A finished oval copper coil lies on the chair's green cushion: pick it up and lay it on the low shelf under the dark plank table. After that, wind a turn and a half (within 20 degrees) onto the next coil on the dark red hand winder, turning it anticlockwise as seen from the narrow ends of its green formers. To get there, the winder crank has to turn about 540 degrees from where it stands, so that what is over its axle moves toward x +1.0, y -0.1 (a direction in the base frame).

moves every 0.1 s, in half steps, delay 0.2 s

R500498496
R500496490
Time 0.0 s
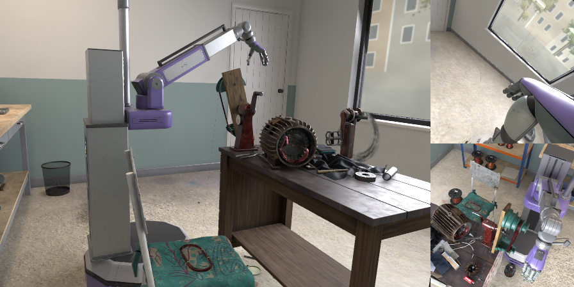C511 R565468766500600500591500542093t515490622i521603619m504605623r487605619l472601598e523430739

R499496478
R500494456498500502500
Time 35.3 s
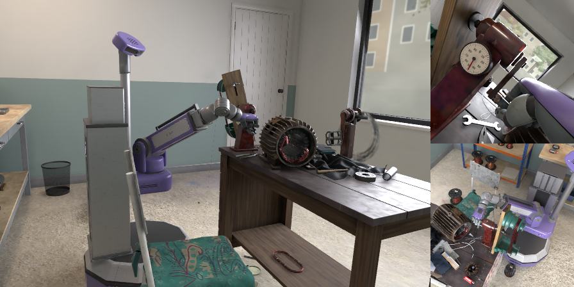C511 R549556636539589521577455545000t518547621i516561622m506534572r492529564l483531556e491536622

R498498498i500499500m499500500r501500500l501500500
Rt500497499i500502500
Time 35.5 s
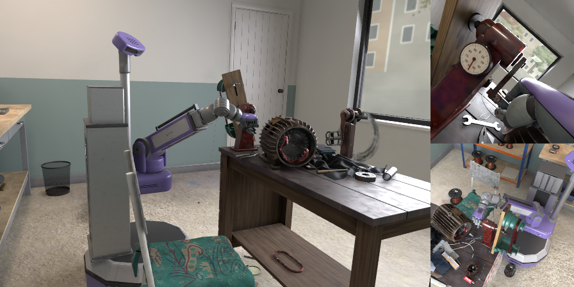C511 R549556636540589522577455545000t518546621i516562622m507534572r492529564l483531556e491536622

Rt498487500i499506501m500501503r500501504l500499505
Rt497480500i499511500m500500508r499501506l500500509
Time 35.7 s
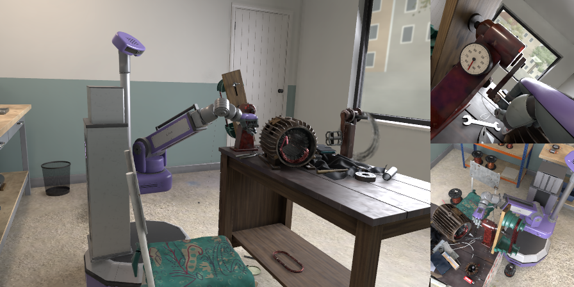C511 R549556636540589522577455545000t518545621i516563622m506534572r493529564l483531556e491536622

Rt498480501i499515500m500501507l499501511
Rt499484501i500513500m500500509r499499506
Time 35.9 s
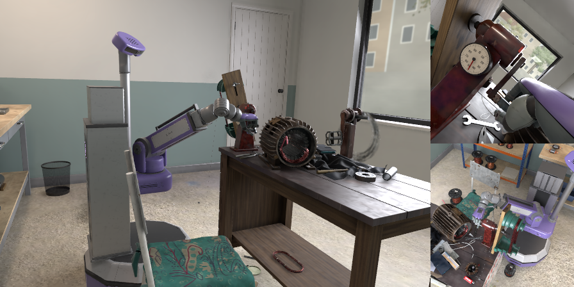C511 R549556636540589522577455545000t517536621i515568623m506535575r492530568l483531560e491536621

Ri500507500m500501508r500500506
Rt499495500i500502500m500501508r500500505
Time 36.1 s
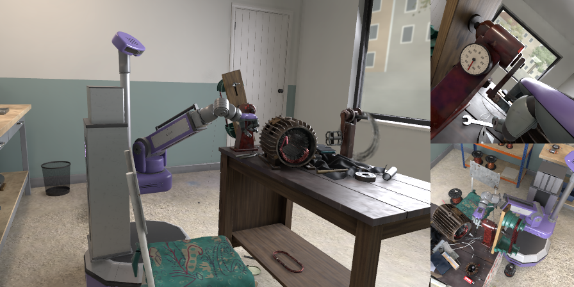C511 R549556636540589522577454545016t516525622i515577623m506534578r492530572l482531565e491536621

Ri500498500m500503510l501501502
R502502502i500497500m500504510r499502502l501501503
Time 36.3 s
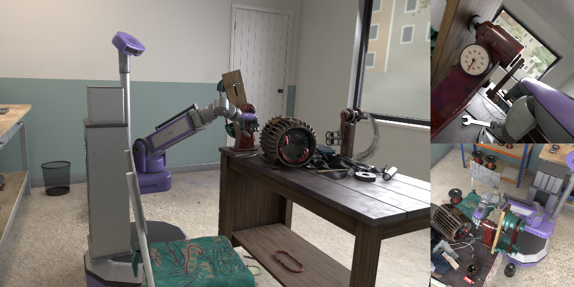C511 R548555636540589522577454545021t515520622i515580623m506534581r492530575l482532567e491536621

R500496500t500499500i500497500m500503508
R496488498m499504507
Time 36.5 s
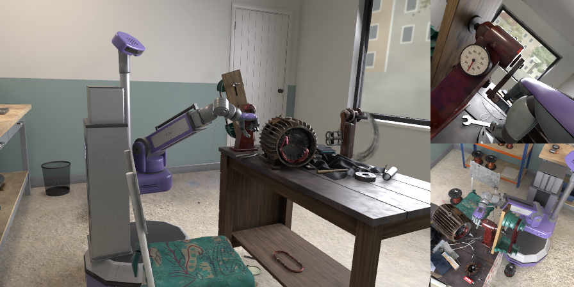C511 R548555636540589522577454545021t515520622i515578623m507535585r492530577l482532568e491536621

R490474492m499503505l500500501
R483458489m500501499l500500501
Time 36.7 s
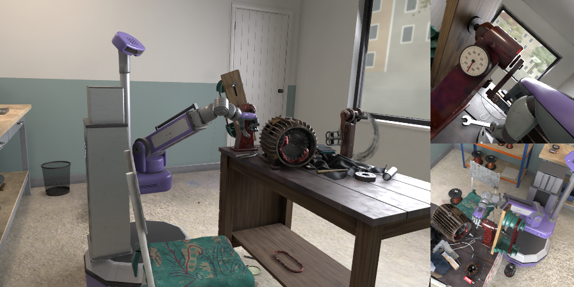C511 R548554636540589522577454545022t515519622i515577623m507537590r491531578l482533570e490535621

R483444485m500499498
R485432483m500498497
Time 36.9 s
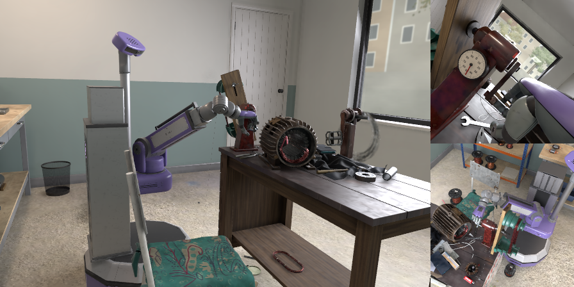C511 R546550634540589522577454545023t515519622i515576623m506538591r491532578l482533570e489531620

R489420480m500498497
R491410484m500499498
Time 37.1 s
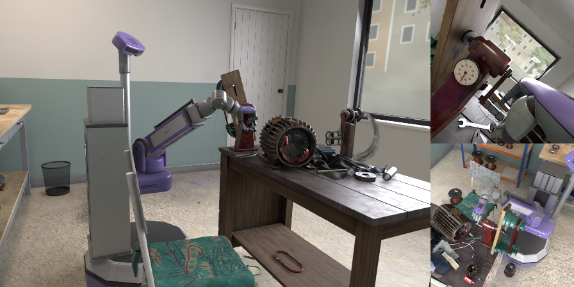C511 R545544633540589522577455545023t515519622i515576623m506537589r491532578l482532570e489525618

R494402492
R496404500
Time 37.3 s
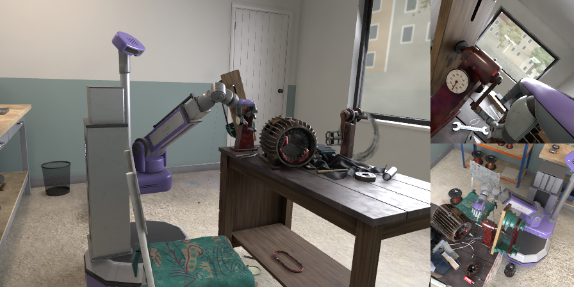C511 R544534631540589522577455545022t515519622i515576623m506536588r491532578l482532570e488517616

R496412506
R496428508
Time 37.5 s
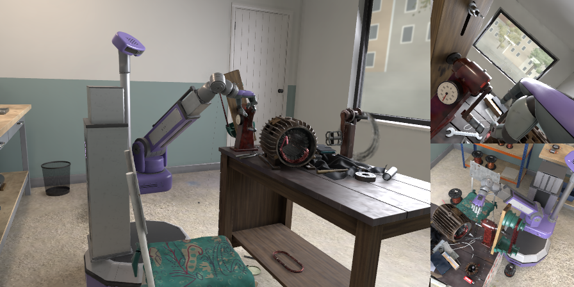C511 R543524630540589522577455545022t515519622i515576623m506536587r491532578l482532570e489508616

R498448506
R498470504
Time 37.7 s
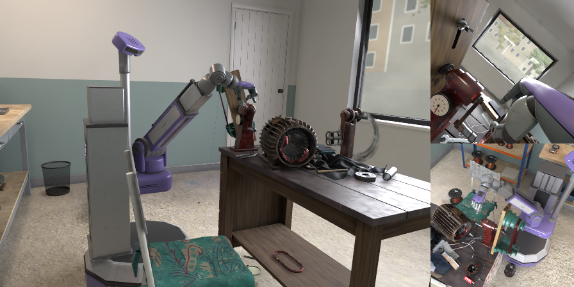C511 R543516631540589522577455545022t515519622i515576623m506536587r491532578l482532570e489501616

R500486502
R500496502
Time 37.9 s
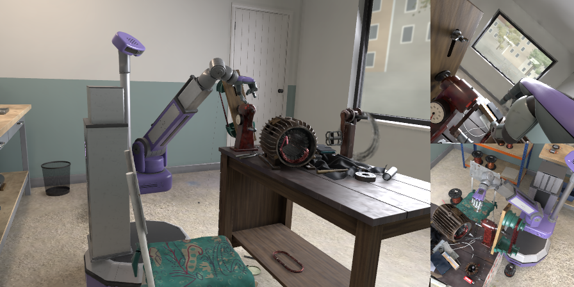C511 R543513632540589522577455545022t515519622i515576623m506536587r491532578l482532570e489498616

hold
hold
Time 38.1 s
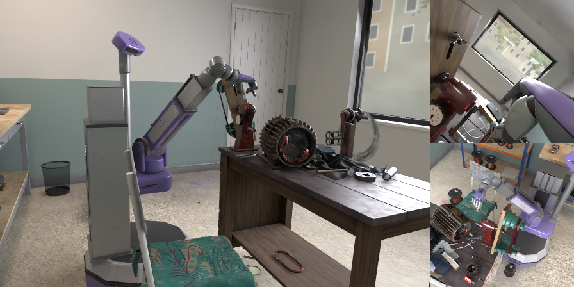C511 R543512632540589522577455545022t515519622i515576623m506536587r491532578l482532570e489498616

hold
hold
